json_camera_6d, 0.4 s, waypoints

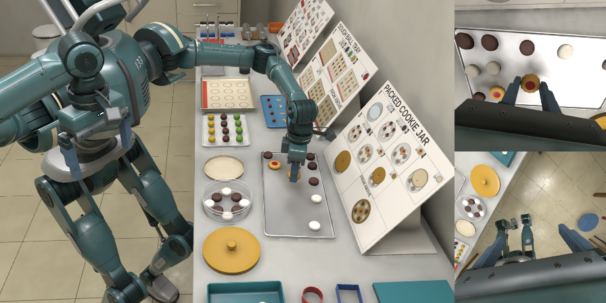R -239 10 796, -1 80 60, -60 47 -65, 110. L 194 61 1206, -1 79 61, -20 59 -78, 39. Base. Camera 821, 1 -80 -60
{"right": {"position": [-0.239, 0.010, 0.796], "rotation": [0.801, 0.370, -0.471, -0.599, 0.475, -0.645], "gripper": 0.110}, "left": {"position": [0.194, 0.061, 1.206], "rotation": [0.979, 0.133, -0.152, -0.202, 0.594, -0.779], "gripper": 0.039}, "base": [0.000, 0.000, 0.000]}

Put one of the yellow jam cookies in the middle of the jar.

{"right": {"position": [-0.239, 0.010, 0.796], "rotation": [0.801, 0.370, -0.471, -0.599, 0.475, -0.645], "gripper": 0.110}, "left": {"position": [0.119, 0.047, 1.151], "rotation": [0.995, 0.066, -0.068, -0.094, 0.603, -0.792], "gripper": 0.038}, "base": [0.000, 0.000, 0.000]}
